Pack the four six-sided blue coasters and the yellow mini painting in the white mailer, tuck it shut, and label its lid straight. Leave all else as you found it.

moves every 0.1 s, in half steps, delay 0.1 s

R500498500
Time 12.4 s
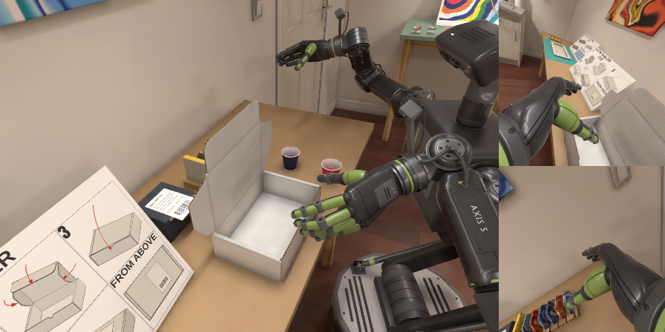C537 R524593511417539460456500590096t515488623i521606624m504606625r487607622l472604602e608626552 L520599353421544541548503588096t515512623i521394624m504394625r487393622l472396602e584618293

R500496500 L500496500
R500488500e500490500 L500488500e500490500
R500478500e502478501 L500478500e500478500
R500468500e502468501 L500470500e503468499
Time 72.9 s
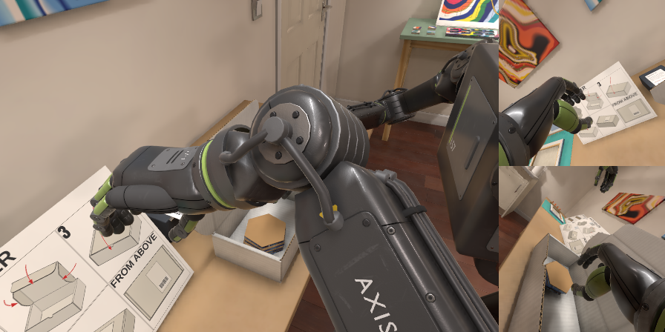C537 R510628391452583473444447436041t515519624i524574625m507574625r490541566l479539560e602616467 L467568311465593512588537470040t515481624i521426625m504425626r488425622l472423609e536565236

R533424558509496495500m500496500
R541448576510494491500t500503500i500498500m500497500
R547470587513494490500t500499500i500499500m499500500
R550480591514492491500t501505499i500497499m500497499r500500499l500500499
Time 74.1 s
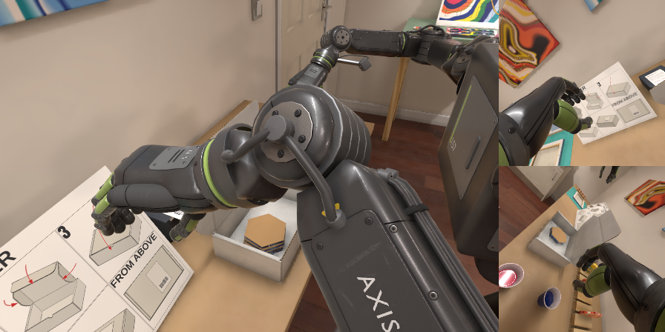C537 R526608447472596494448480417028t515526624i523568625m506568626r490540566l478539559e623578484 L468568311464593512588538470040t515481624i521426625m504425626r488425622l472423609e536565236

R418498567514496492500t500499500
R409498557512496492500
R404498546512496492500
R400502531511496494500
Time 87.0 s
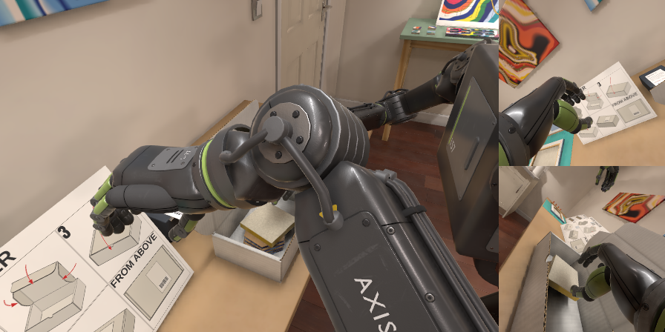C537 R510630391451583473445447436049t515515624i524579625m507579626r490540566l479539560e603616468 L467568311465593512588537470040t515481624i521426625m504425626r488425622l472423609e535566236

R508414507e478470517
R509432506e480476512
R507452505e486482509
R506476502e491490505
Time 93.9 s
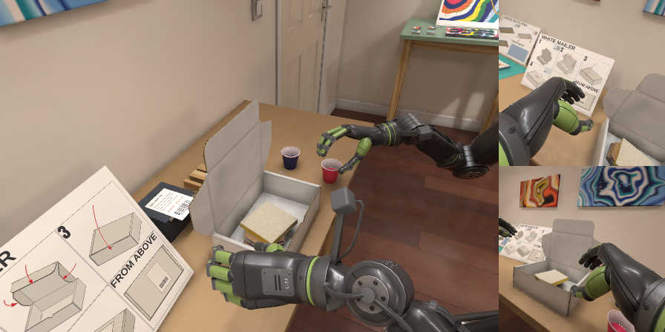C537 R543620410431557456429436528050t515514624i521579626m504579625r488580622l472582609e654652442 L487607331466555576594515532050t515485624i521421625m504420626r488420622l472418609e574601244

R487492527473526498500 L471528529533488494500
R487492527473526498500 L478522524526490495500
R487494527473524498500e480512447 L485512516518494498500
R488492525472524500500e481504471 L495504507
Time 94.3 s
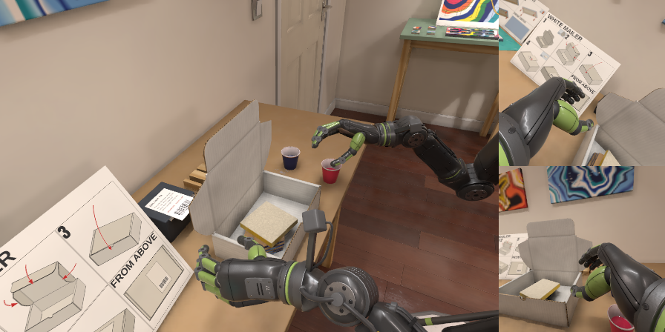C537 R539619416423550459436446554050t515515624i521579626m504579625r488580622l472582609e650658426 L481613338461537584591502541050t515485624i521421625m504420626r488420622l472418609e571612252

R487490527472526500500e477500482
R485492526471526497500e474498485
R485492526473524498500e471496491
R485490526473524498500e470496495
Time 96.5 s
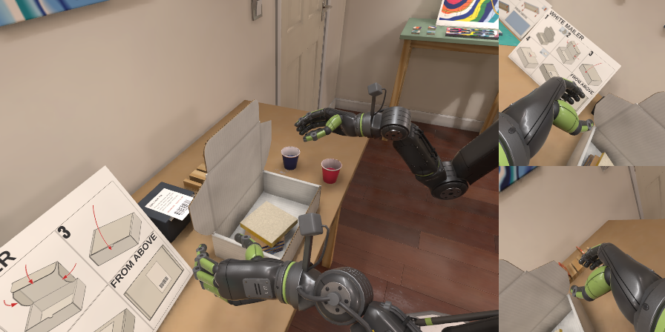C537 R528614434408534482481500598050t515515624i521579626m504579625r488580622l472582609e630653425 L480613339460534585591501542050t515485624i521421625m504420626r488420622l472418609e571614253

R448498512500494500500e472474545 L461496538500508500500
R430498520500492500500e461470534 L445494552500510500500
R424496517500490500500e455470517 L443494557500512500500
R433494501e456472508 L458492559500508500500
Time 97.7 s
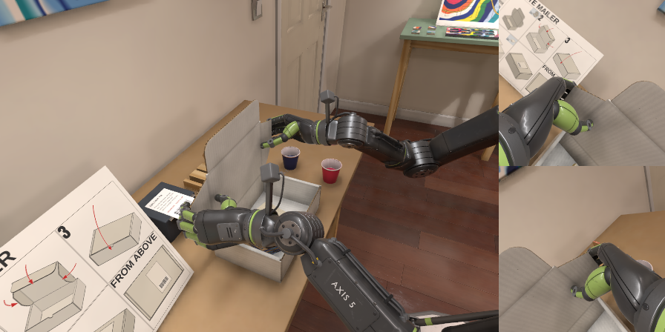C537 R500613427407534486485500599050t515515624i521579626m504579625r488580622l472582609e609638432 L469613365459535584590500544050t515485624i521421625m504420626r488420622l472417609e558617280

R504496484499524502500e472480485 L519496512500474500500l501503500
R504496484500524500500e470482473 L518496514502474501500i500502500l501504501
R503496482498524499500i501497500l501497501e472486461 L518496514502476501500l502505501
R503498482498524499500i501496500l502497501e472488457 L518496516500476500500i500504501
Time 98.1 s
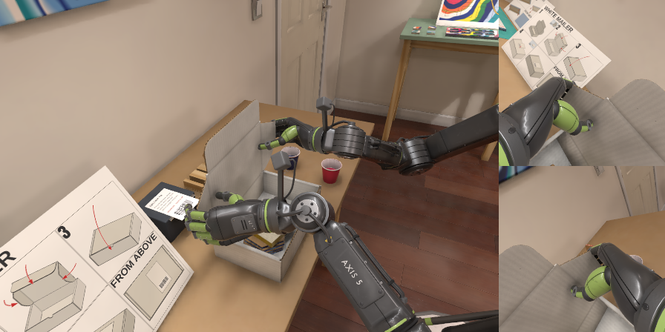C537 R501613426406534505505500600051t514515624i521582626m504579625r488580622l471584609e603635429 L470613366443534575579500561051t515486624i521418625m504420626r488420622l471415609e559622287

R504498480500524500500i501495499l502496501 L518496514500478500500l502506501
R508498480500516500500 L522498511500484500500i500504500
R514498475500508500500i500496500l501497500 L527498508500490500500i500504500l501504500
R515500474500502500500i499498500l501497500 L531498508500498500500
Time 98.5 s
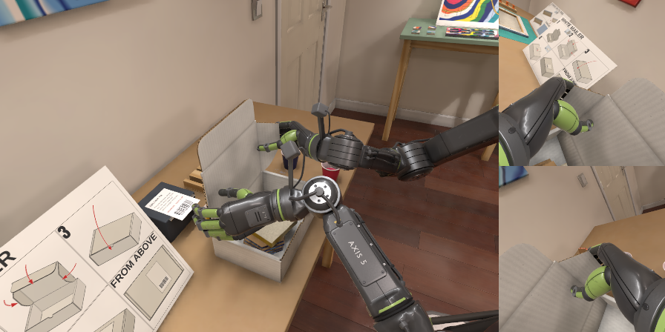C537 R502613423408534519521500598050t515514624i522579625m504579625r488580622l472583609e599633422 L473612366432534565569500573050t515486624i521421626m504420626r488420622l473419609e560624294

R514498475500496500500l501497500 L530498505500504500500i500501500
R513498490i499500500 L515498500500506500500
R510498506500496500500 L501498492i500499500e498492484
R512498529i500501501 L485498477500502500500i500498500l500501500
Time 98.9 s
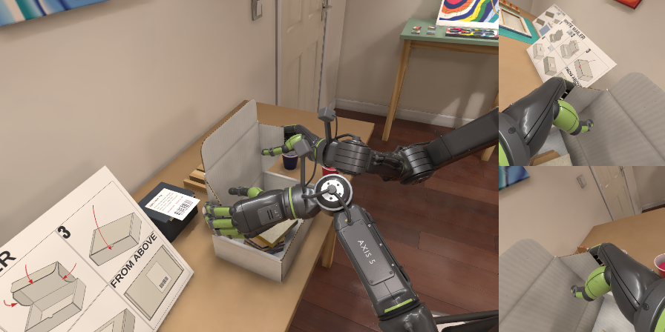C537 R505613419408534519520500598049t515514624i521577625m504579625r488580622l473581609e600634420 L478613367432534565569500572049t515486624i521423626m504420626r488420622l473420609e561626293

R522498543498498499500i500502500 L481496460500502500500l501500500
R546498531498496499500l500499500e532518538 L503496448500504500500l500499500
R567498511500494500500l500501500e539524537 L530496441499506502500
R568500497500494500500l499502500 L542498448499506502500l499498500
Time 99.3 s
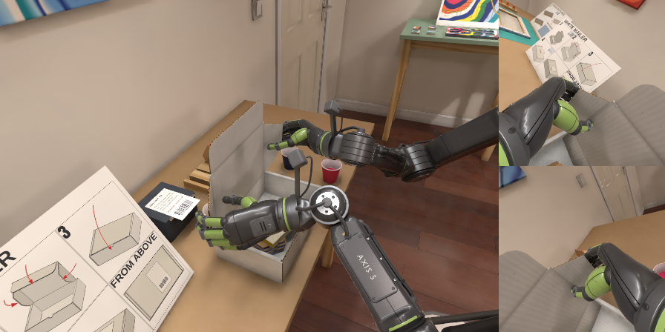C537 R510613425407534516517500598050t515514624i521579625m504579625r488580622l473580609e605637426 L475613359434534567571499570050t515486624i521421626m504420626r488420622l473420609e562625285

R553498491500496500500 L539498462500504500500
R527498496 L521498480
R508500501 L506500496498502499500
R501502503500500500500
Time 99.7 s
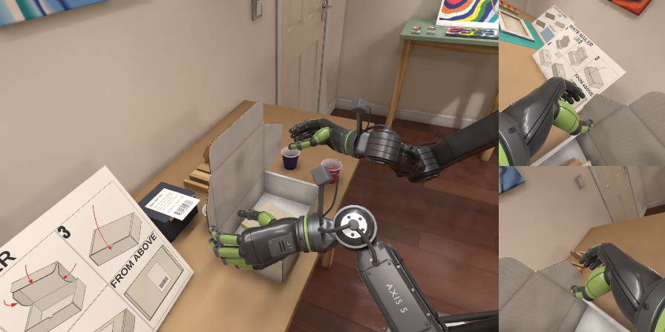C537 R521613424407534513514500599050t515514624i521579625m504579625r488580622l472581609e611641430 L483612350436534569573500568050t515486624i521421626m504420626r488420622l473418609e566626274

L501498503500500500500
L504496501i500499500
Lt516494501i501490500m500496501r500499500
Lt542471493i502469494m500482501r499489501l499496499
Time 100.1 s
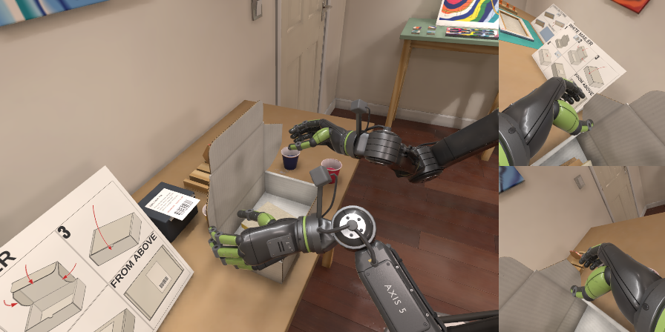C537 R521614424407534513514500599050t515514624i521579625m504579625r488580622l472581609e611641430 L482613351436534569573500568050t515486624i521421626m504420626r488420622l472418609e566626274

Lt552449477i504449482m500449493r498467497l495485496
Lt536434460i505450474m500442484r496450486l492476490
Lt503437455i504468478m500454480r496456482l491472484
Lt485458469i502487488r497468479l493476483
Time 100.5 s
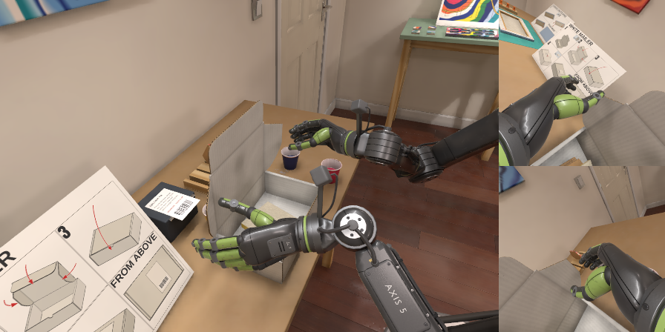C537 R521614424407534513514500599050t515514624i521579625m504579625r488580622l472581609e611641430 L483613351436534569573500568051t571438604i525371610m504373621r485387619l468404605e566626274

Lt489481486i500495495m500490491l496484487
Lt494494497m501493493l498491492
Rt501500500 Lt495498500r500498498
Rt516506501i501511500m500504501 Lt495498500
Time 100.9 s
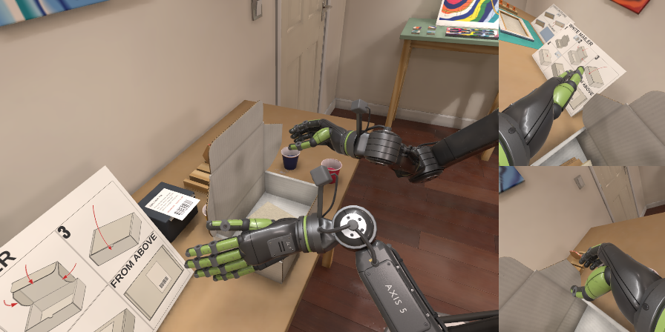C537 R521614424407534513514500599050t515514624i521579625m504579625r488580622l472581609e611641430 L483613351436534569573500568030t560398574i526356597m504349604r482356598l461378587e566626274

Rt542529493i502530496m500520502r499511501l499504499 Li500500499r500500499l499499498
Rt552551477i505552482m500543497r498533497l496512497
Rt536566460i505546477m500560482r496550486l491529487
Rt503563455m501546480r496544482l490534479 Lr500501500l500499499
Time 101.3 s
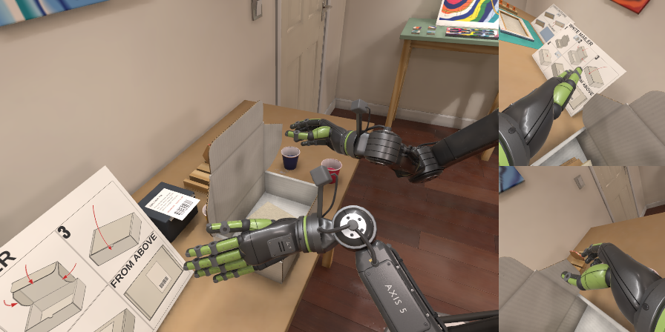C537 R521614424407534513514500599052t556539619i523611621m504601627r487594623l471586608e611641430 L483613351436534569573500568029t556396574i526357597m505346602r482357600l460378586e566626274

Rt485542469i501511490m501525485r497532479l493524483 Lr500501500
Rt484521486i501508492m500510492 Li500500501r500497496l500498498
Rt493506496m500507493r499506493l498505495 Ll500498498
R503498499500498500500t497502500r500501498l499503496 L504496501
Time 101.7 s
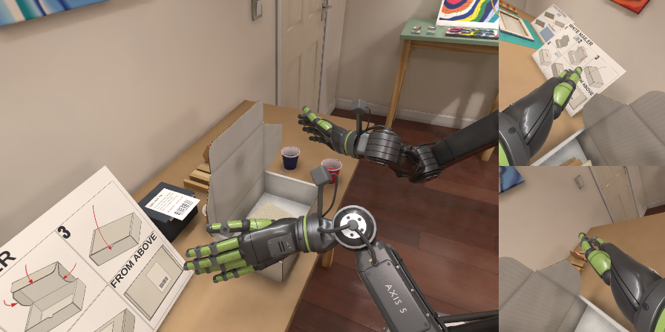C537 R521613424407534513514500599028t559602574i526640600m504649607r482644600l461619589e611641430 L483613351436534569573500568030t555396574i526356596m505346602r483360604l460377585e566626274

R508502490505492498500r500501498 L512494503495506502500
R513508477510484497500r500501499l500501499 L522490504491514505500i500500499
R517514468513478494500 L532488506487520506500l500501500e503480465
R521516463516472493500t501500500 L538486508484524507500i500500499
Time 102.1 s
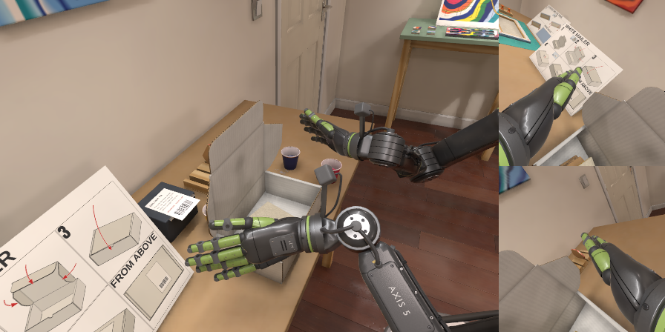C537 R522615421407535508508496600030t556604574i527644597m504654602r482645597l460622585e613642431 L485612351439535571577503564029t555396574i526357597m505346602r483358602l460376584e566625272

R524518462517470494500e532504534 L538482506484526507500l500501501
R524518462517470494500t499500500e530502538 L538482506484528507500
R524520466516468491500t497501500 L536480506482528508500
R523518468516468491500t496501501 L535480503482528508500
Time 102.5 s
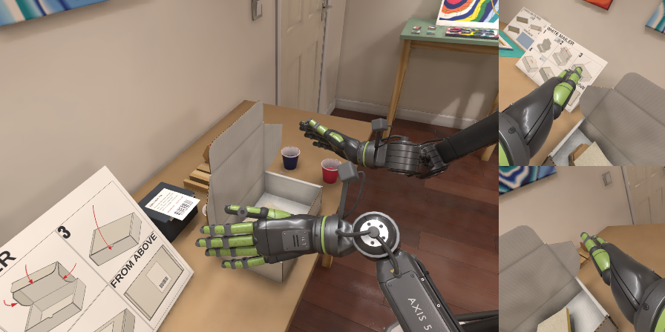C537 R526619412408539493486484598030t558603574i527644597m504654602r482645597l460623585e620644437 L493609353451541577587514547029t555396574i526357596m505346602r483358602l460377585e568619263

R522516470517470494500t499500500 L533480502484528509500
R522516472517470494500 L532480502484528509500
R521514474516468493500 L532478502483528506500
R522512476516468493500t501500500e519480544 L530478501482526508500
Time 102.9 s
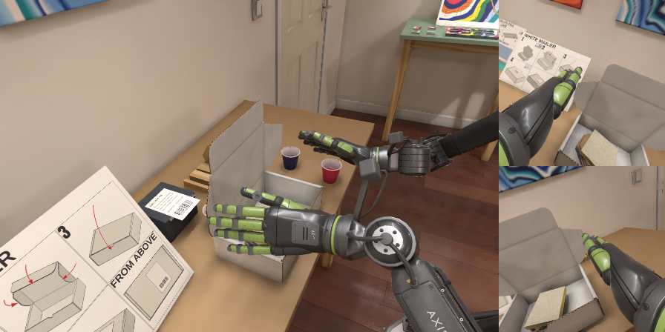C537 R531624405414547478462473589030t555604574i527644597m504654602r482645597l460623585e626643445 L500606353465549580593525525029t555396574i526357596m505346602r483358602l460377585e569612255

R521514478518470492500e515476543 L526480504481526510500
R519514479520472493500e513476537 L522478509481524510500
R516516481522472494500 L516478513480522512500
R515518484524474492500 L513482516478520513500
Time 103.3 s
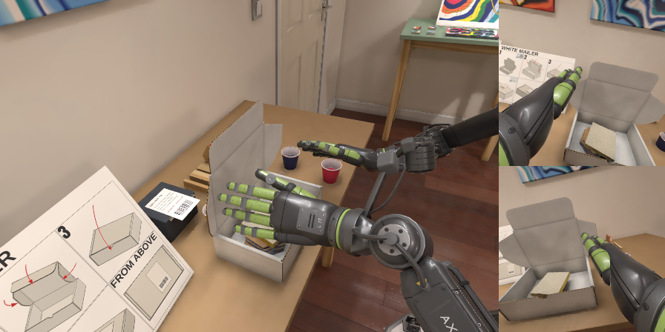C537 R535627399424555466442465573030t556604574i527644597m504654602r482645597l460623585e630639453 L506602354477559578594533503029t555396574i526357596m505346602r483358602l460377585e569604250

R514518486526478493500 L510484519477518515500
R511518487526480493500 L506484524476516516500
R510518487529480492500 L502484527476516518500
R509516488530482495500 L502482529476514518500
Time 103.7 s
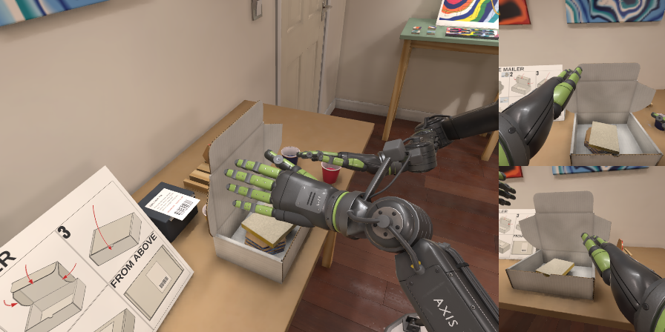C537 R538632395434566465428456554030t556604574i527644597m504654602r482645597l460623585e631634459 L508599358480569569589542483029t555396574i526357596m505346602r483358602l460377585e565598252

R508516490530482495500e487474516 L500482528478512517500
R508514490531482493500 L502482529478514517500
R507512492530482495500 L499480525476514518500
R507510492530482495500 L498478527476514518500e478470530
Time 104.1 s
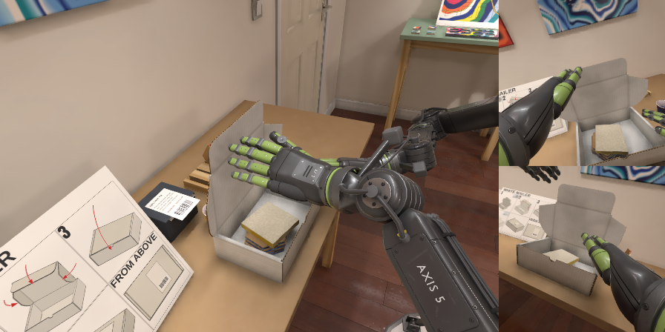C537 R540637393442577473419450532030t556604574i527644597m504654602r482645597l460623585e628629462 L507596364478578558581548466029t555396574i526357596m505346602r483358602l460377585e560594258

R506508491530482495500 L498476527477514519500e479468531
R504508491528482494500 L496474526477512519500e481468527
R503506493529482492500e476474506 L496474526477512519500
R503504493528484494500e477470504 L497476525478512517500
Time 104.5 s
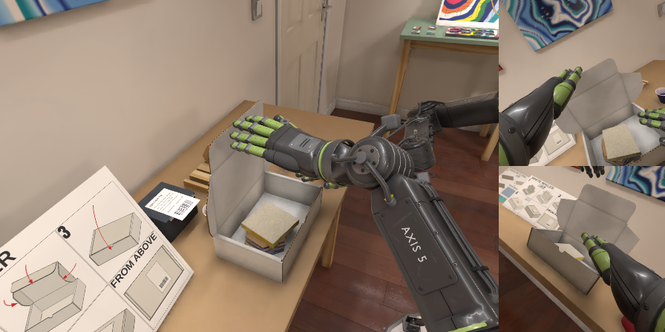C537 R541639392448584484415449508030t556604574i527644597m504654602r482645597l460623585e625624464 L506591369472584546569551449029t555396574i526357596m505346602r483358602l460377585e556587264

R500498494523486496500e482474502 L496476520484510513500
R502504494517490496500 L499488514488508508500
L500488506493504506500
R503498499502498501500
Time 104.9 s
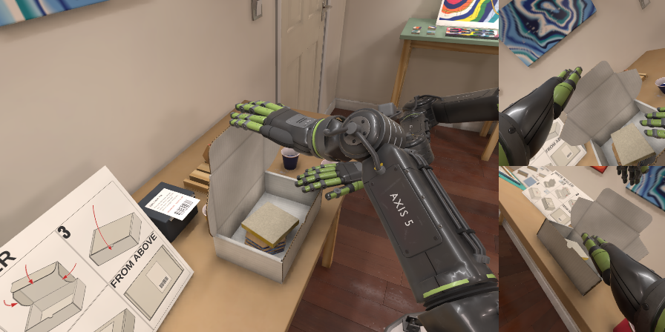C537 R541641391453588494412453490030t556604574i527644597m504654602r482645597l460623585e620619465 L504587373467587537559550437029t555396574i526357596m505346602r483358602l460377585e553581269

hold
R502496501500500500500
hold
hold
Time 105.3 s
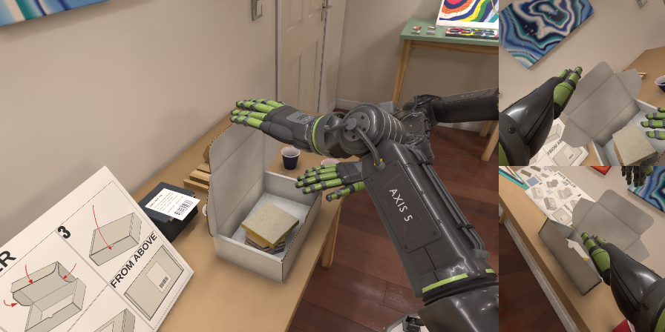C537 R541641391453588494413453489030t556604574i527644597m504654602r482645597l460623585e620619465 L504587374466587537559550436029t555396574i526357596m505346602r483358602l460377585e553580270

hold
hold
R503498499 L503498499
R503498497
L503500499
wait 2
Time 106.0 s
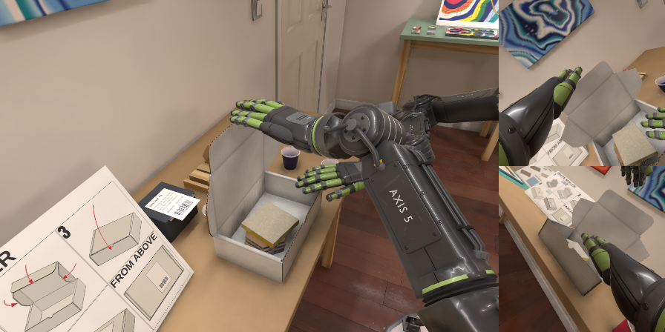C537 R541640390453588494413453489030t556604574i527644597m504654602r482645597l460623585e620619464 L504587373466587537559550436029t555396574i526357596m505346602r483358602l460377585e553581270

hold
R497518490 L488506515508500507500
R494540483 L472516532516500513500
R493546480 L456528547521502517500
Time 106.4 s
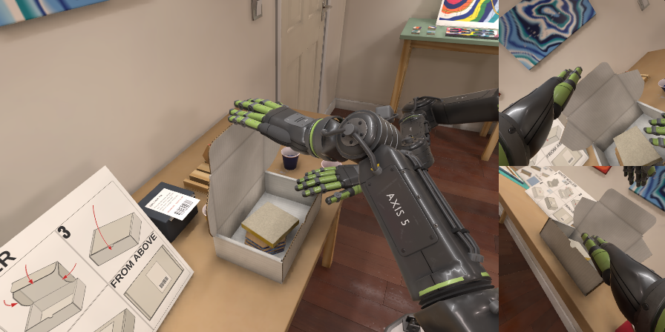C537 R541643389453588494413453489030t556604574i527644597m504654602r482645597l460623585e620620464 L502588376463584540557555438029t555396574i526357596m505346602r483358602l460377585e553582270

R493542484 L448530555524502522500
R499536491e502514490 L455532549524502522500
R503528497 L469528540519502518500
R503524499 L493526517511500511500
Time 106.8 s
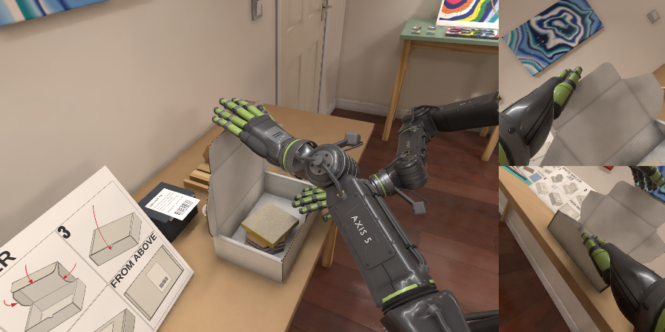C537 R540653386453588494412453489030t556604574i527644597m504654602r482645597l460623585e620626460 L491595387453570553547571448029t555396574i526357596m505346602r483358602l460377585e551595278

R502522501 L514524497
R503514499 L526518484
Ri500497504 L531512482
R502506501 L533512483r499497496
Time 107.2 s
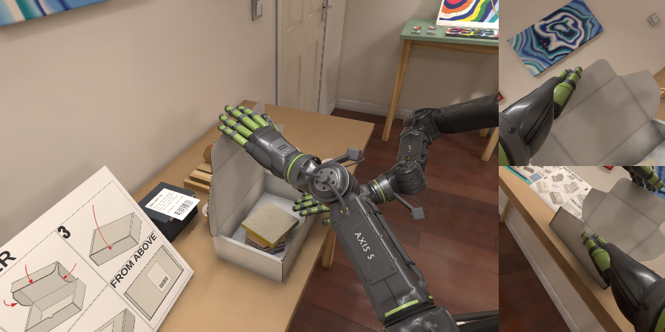C537 R540656386452588494413452489031t556604574i527647592m504654602r482645597l460623585e622627459 L494599386450567555544574450029t555396574i526357596m505346602r483358601l460377585e553603279

Ri500496506 L530514484r499497496
Ri500495506 L530516484r499498496
L528518483r500502501
Ri500494507 L527522487r499499497
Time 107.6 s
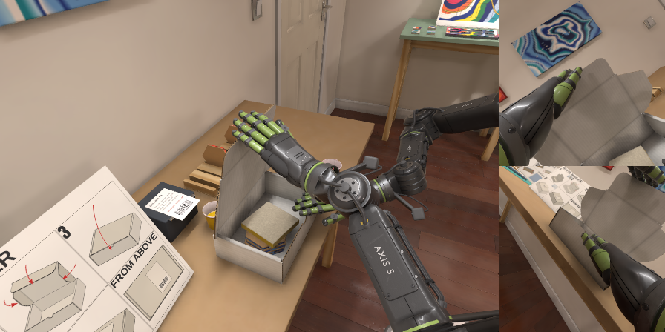C537 R540655386452587494413451489031t556604574i527647593m504654602r482645597l460623585e622627459 L501601383450566556543575450029t555396574i526357596m505346602r483355598l460376584e556607274

Ri500493508 L524524488r499499497l500502502
Ri500492508 L521528489r499499497
Ri500492509 L519530490r499500498l500503503
L516532491r499503501l500503503
